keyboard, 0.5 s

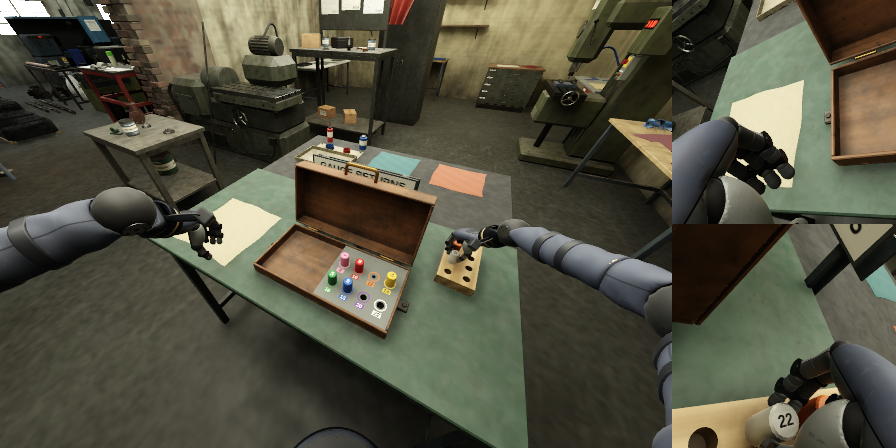R 415 603 512, 0 100 0, -34 0 94, 23, tips 15 25 124, 24 64 125, 6 62 125, -10 41 64, -21 39 58. L -301 407 368, 0 100 0, -1 0 -100, 34, tips 15 -22 124, 21 -72 125, 4 -71 125, -13 -73 122, -28 -74 109. Base. Head 0 42. Camera 681, 0 67 74, 100 0 0

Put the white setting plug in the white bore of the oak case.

R> a4 r66 s7 x16 thumb 0 6 -2 index 0 -4 -1 middle -1 -3 -2 ring 0 0 -4 little 0 1 -3
